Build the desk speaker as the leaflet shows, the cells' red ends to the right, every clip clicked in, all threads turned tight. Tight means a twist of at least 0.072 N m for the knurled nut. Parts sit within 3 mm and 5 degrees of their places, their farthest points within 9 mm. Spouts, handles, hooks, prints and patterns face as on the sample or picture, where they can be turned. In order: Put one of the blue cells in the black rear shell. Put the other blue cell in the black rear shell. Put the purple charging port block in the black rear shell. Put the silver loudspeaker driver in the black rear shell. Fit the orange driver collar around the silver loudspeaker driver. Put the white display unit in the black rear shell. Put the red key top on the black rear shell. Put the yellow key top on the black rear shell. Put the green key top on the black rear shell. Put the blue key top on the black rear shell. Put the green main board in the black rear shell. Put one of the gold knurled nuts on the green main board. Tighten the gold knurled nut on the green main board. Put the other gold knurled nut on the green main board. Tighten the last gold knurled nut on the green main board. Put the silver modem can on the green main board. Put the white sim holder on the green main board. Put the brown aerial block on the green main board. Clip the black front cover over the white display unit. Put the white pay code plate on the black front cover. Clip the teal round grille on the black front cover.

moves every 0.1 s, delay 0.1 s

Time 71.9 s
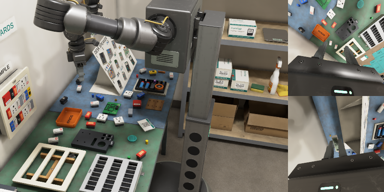C534 R431693699499600500598501480015e486604717 L437682551500600500534500406055e432589495

R503481497
R502490499
R501496500
hold
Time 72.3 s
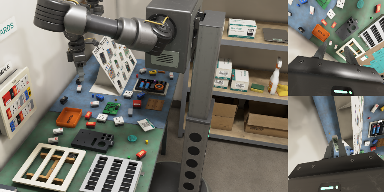C534 R433684697500600500598500480015e488597716 L437682551500600500534500406055e432589495

hold
hold
B497500501
B490500502
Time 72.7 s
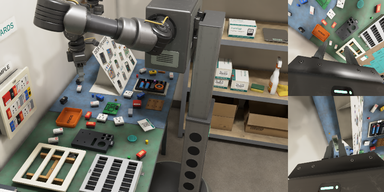C534 R433684697500600500598500480015e488597716 L437682551500600500534500406055e432589495

B479500505
B468500509
B458499512
B450499514
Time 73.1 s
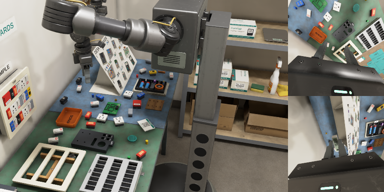C534 R440684693501600500598499482015e495597713 L446682547501600500535499406055e441589492

B443499514
B437499514
B434499515
B433499516
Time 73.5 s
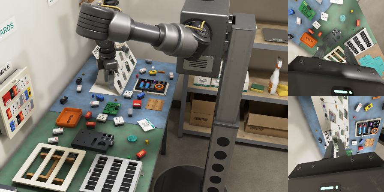C534 R460684681500600500599500486015e512597704 L473682535500600500539500408055e468589480

B434499516
B437499515
B443499513
B449499512
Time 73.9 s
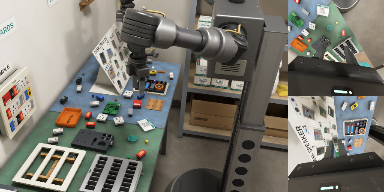C534 R484683669500600500600500491015e534597695 L504681524500600500543500410055e501589469

B457499509
R497502501 B466500507
B477500504
B489500503
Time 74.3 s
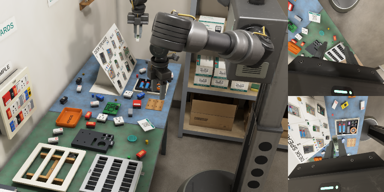C534 R499683663500600500600500494015e549597689 L522681519500600500546500411055e523589463

hold
hold
hold
hold
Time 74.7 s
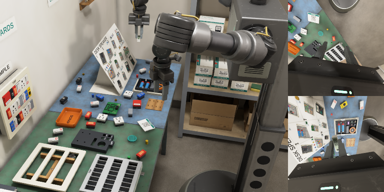C534 R498684662500600500600500494015e551597688 L522682518500600500546500411055e526589462

hold
hold
hold
hold
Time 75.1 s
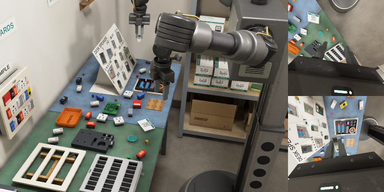C534 R499683662500600500600500494015e551597688 L523681518500600500546500411055e526589462

hold
hold
R502500500 L501500500
R504505498 L500505501500498500500
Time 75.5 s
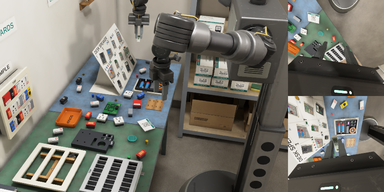C534 R499684662500600500600500494015e551597688 L523682518500600500546500411055e526589462

R506514496500501500500 L498512502500495500500
R510528493500503500500 L495523505500490500500
R515540491500504500500 L493532508500485500474
R519549488500504500500 L492539509500482500500
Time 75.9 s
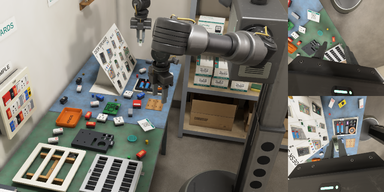C534 R502691660500600500600500492015e551600690 L522688519500600500554500416055e524593463

R521553488500504500500 L492543510500481500500
R522554486499504500500e496533501 L492547510500481500500e485534517
R522555486499504500500e496533501 L491552511500481501500e486537517
R522555486500504500500 L489554512500482501500e488542517
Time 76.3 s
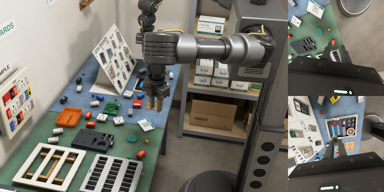C534 R510712655500600500599500486015e550613692 L518706523501600500574499433029e518606469

R521555487500504500500 L489554512500482501500e490542517
R519555488500504500500 L489555513500482500500
R515552490500503500500 L490554512500483500500
R511545494500502500500 L492553510501483500500
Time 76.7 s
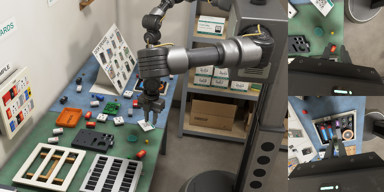C534 R518734650500600500598500481015e548627690 L514727528501600499588499453029e513622477

R505534497500502501500 L492548509501484501500
R502521499 L495539506500486501500e501530512
R501512500 L497529504500488501500e501520509
L499517501500492501500
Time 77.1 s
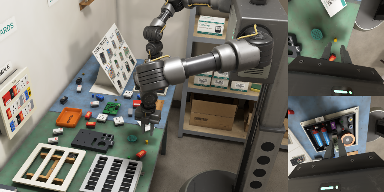C534 R520746649500600500598500479015e548638688 L511745531501600500596499472029e513638482

L500509501500495500500
L500503500
hold
hold
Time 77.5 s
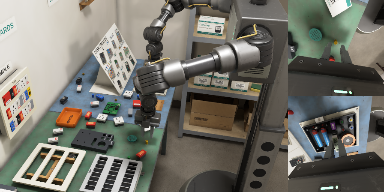C534 R520747649500600500598500479015e548639688 L511749531501600500598499479029e513641484

R500500500
hold
R500502500
R500507500
R501510500
R501509500
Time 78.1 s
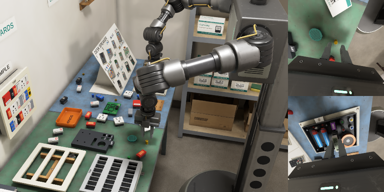C534 R520748649500600500598500479015e548640687 L511749531501600500598499479029e513641484

R500506500
hold
hold
R500501500500500500510
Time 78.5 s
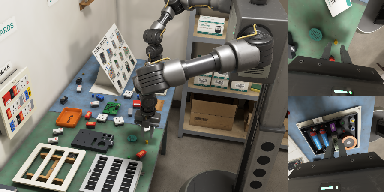C534 R520751649500600500598500479015e548642687 L511749531500600500598499479029e513641484

R500501500500500500507
hold
hold
R501500500
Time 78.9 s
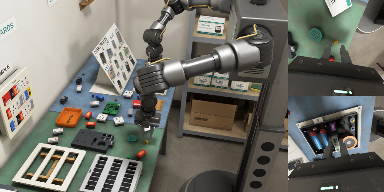C534 R520751649500600500598500479021e548642687 L511749531501600500598499479029e513641484

R501495500
R501489499500500500512
R505486496e500489503
R512489493e501491504
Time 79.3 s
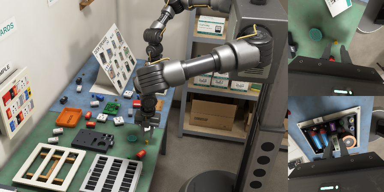C534 R520749649500600500598500479022e548640687 L511749531501600500598499479029e513641484

R519495490e502496504
R522500488e501502501
R517505490
R511510494
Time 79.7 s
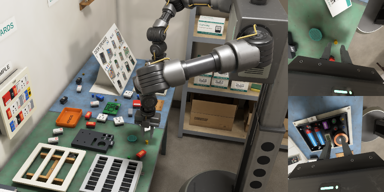C534 R526746645500600500598501479033e548639688 L511749531501600500598499479029e513641484

R504512497
R501512499
R500511500
R501511500
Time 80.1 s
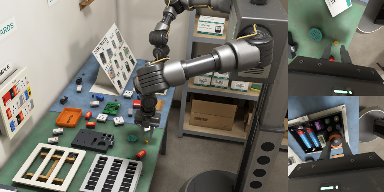C534 R529750644500600500598500479033e548642687 L511749531501600500598499479029e513641484

R501513500
R500515500
L498501501500500500500
hold
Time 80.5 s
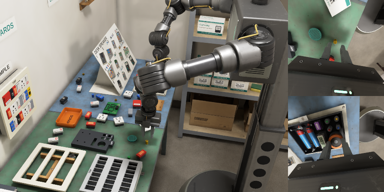C534 R529751644500600500598500479033e548643687 L512748531500600500598500479029e513641484

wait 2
R501502500499501500500
R500488501499503500500
R496477506500507500500
R489471513500512501496e503478510
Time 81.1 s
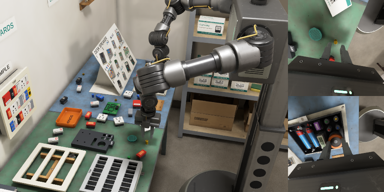C534 R529750644501600500597499477033e549642688 L511749531500600500598500479029e513641483

R481480524500515501500e506482512
R472490535500517500500
R465499544500518500500
R461502547500518500500
